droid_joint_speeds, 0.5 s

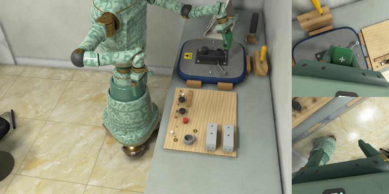R joints 94 87 -90 123 121 -106 69, 359 -407 202, -1 0 -100, 0 -100 0, 110. L joints 70 14 -34 69 75 -116 49, 675 167 238, 40 -11 -91, -28 -96 -1, 42. Torso joints 331. Base. Camera 1085 -1615 1367, -38 65 -66, 89 45 -6

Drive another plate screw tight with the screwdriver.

[0.00, 0.00, 0.00, 0.00, 0.00, 0.00, 0.00, 0.00, 0.03, -0.01, 0.00, -0.02, 0.02, -0.03, 0.01, 0.99, 0.000, 0.000, 0.000, 0.000]
